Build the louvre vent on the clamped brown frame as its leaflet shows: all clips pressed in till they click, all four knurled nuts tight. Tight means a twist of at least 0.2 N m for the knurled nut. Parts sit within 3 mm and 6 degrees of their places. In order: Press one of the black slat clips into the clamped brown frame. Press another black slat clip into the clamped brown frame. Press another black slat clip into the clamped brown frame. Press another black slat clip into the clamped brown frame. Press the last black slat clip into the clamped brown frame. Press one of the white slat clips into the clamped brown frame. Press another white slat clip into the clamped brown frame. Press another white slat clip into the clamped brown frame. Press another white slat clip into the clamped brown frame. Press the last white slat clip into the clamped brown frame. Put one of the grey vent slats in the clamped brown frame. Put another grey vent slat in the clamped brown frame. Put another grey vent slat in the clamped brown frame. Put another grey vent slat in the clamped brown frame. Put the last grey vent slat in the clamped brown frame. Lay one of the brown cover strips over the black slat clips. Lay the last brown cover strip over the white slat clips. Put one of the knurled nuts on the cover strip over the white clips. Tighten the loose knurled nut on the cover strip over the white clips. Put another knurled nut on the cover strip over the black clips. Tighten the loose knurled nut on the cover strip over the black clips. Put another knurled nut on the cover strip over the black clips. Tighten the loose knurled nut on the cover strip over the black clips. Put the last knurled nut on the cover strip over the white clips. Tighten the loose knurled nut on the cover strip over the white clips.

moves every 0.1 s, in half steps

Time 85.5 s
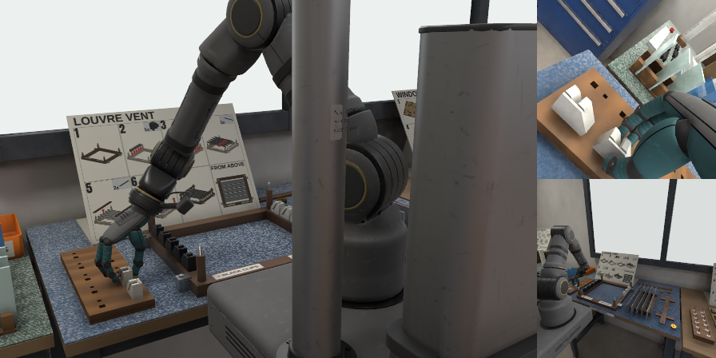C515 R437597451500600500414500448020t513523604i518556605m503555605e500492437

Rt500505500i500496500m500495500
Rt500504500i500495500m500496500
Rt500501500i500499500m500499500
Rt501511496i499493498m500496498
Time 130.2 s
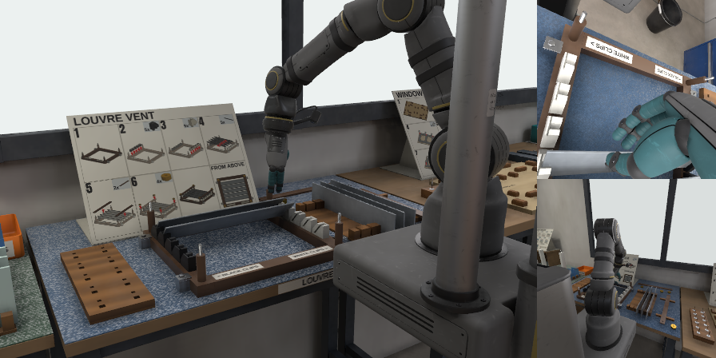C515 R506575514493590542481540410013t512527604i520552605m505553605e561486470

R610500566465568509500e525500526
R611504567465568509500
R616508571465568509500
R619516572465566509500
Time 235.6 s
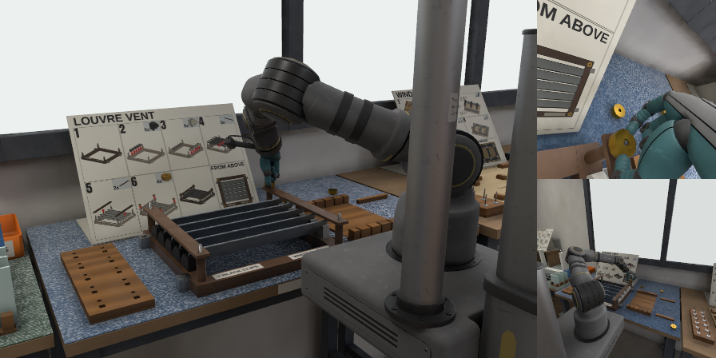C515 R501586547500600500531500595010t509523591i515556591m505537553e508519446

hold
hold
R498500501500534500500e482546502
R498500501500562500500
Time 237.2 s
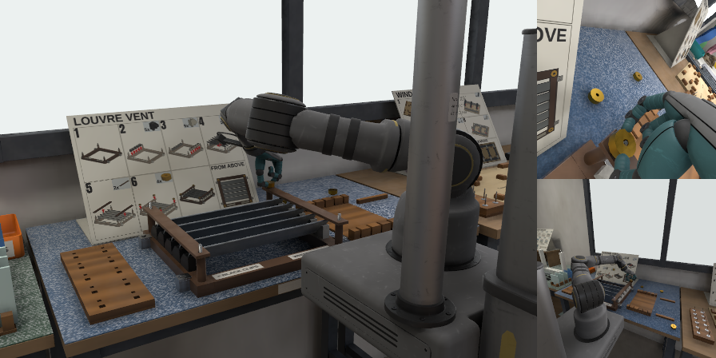C515 R500586547500600500571499570011t510523591i520556592m505537553e504532451

Rt513519489
hold
Rt507510496i497488494
Rt499500500i500499500
Rt500499500i500501500
Rt501498500i501502500
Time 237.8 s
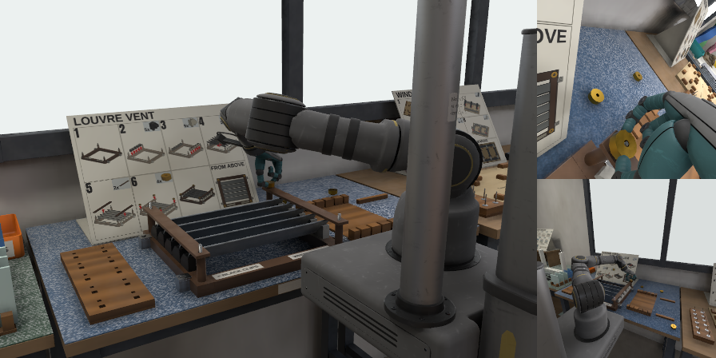C515 R500586547500600500572500570012t508523591i520557592m505537553e504532451

Rt501497500i501503500
Rt501496501i501503500
Rt502492500i498507500m500499504
Rt503494500i495506500m500500505
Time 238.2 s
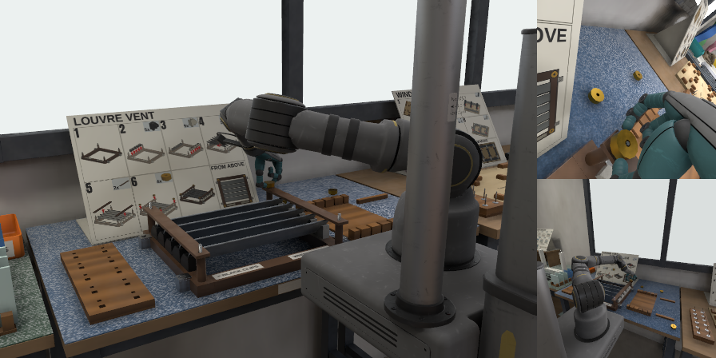C515 R500587547500600500572500569019t510518591i520561592m505537554e504532451

Rm500500505
Rt502499500i496501500m500500505
R501494502i497500500m500500504
R501484502m500500503
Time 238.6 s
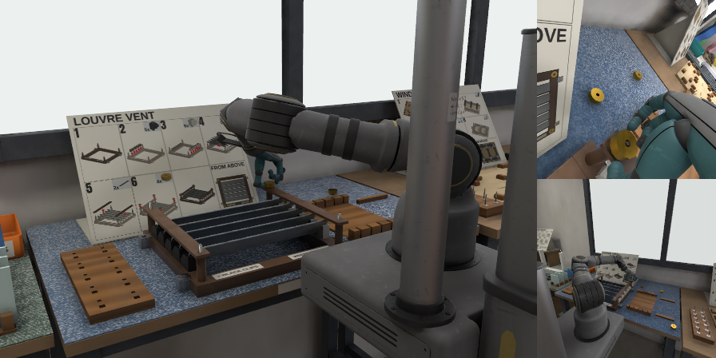C515 R500586547500600500572500569024t512514591i514565592m505537560e504532451

R501466502m500500502
R501448502
R501442502
R500448500
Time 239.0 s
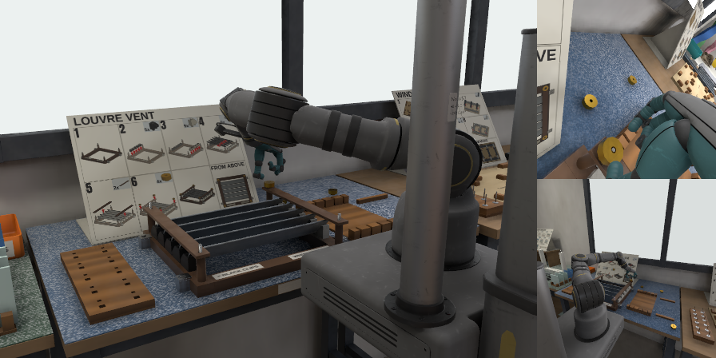C515 R500580547500600500572500569024t513514591i513565592m505537562e505529451

R503462501
hold
hold
hold
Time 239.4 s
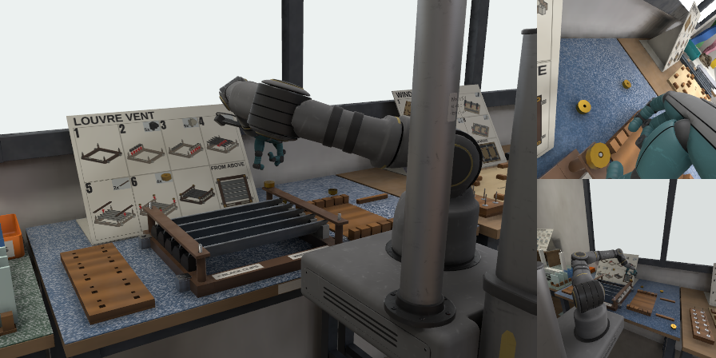C515 R500575547500600500572500569024t513514591i513565592m505537562e506527451

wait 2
Rt501499503i500503504m500500504
Rt501493509i501510511m499504519
Rt502484512i502519512m499524537
Rt501479509i504519507m500544536
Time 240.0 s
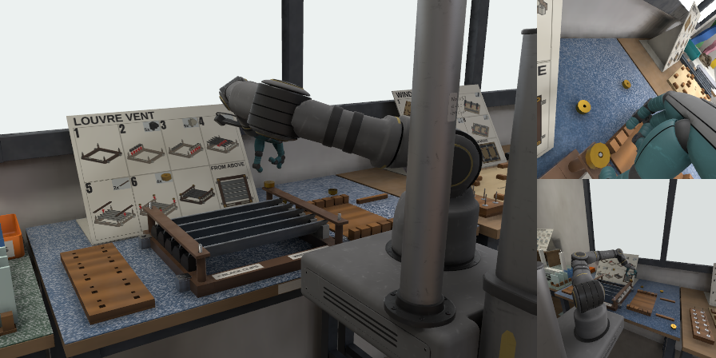C515 R500575547500600500572500569040t514507600i514577603m504541583e506527451

Rt500483503i504510502m501544522
Rt498491500i504504500
Rt498496499i503502500m501515500
hold
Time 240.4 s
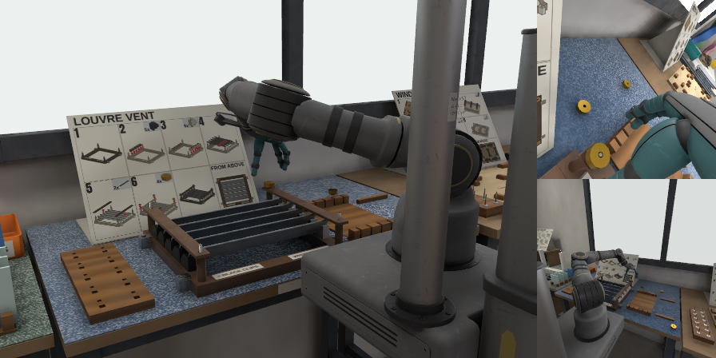C515 R500575547500600500572500569081t513490603i519589604m505585605e506527451

hold
R502500503500496500500t500507501i500497501m500497500
R504498509500488500500t500513501i500492501m500490500e499502498
R506498520500472500500t500516501i500489501m500487500
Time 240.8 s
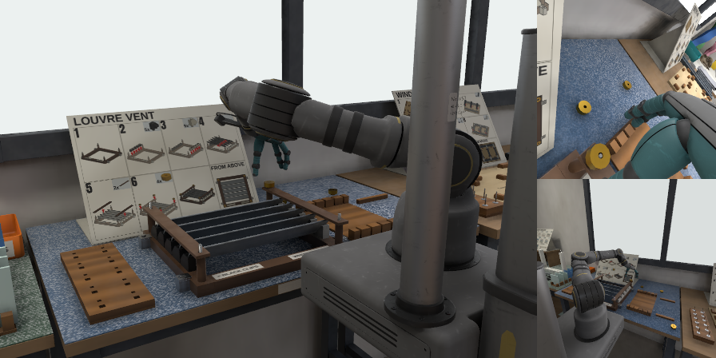C515 R500575547500600500571500571076t513496604i520585605m505584605e506527451

R510498529500458500500t500513500i500488500m500488500
R513498537500444500500t500513500i500489500m500488500
R515498543500434500500t500507500i500489500m500489500
R515498548500426500500t500506500i500494500m500495500
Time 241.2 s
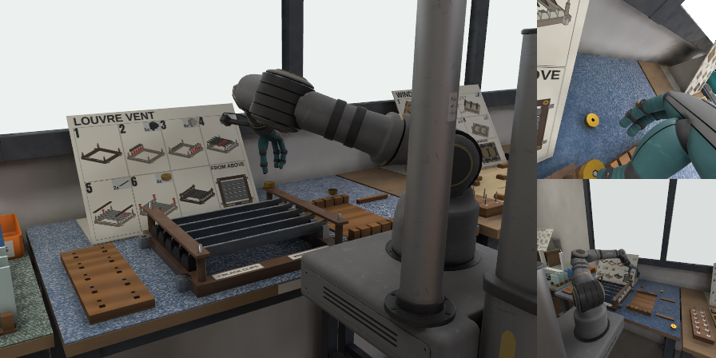C515 R502575553500600500548500587046t513511604i520571606m505569605e507522452

R516500549501424502500i500496500m500496500
R517506546501422502500t500501500i500499500m500499500
R517510546501422502500t501509499i500495499m500495499
R515514543500422500500t500501500i500499500m500499500e575430572
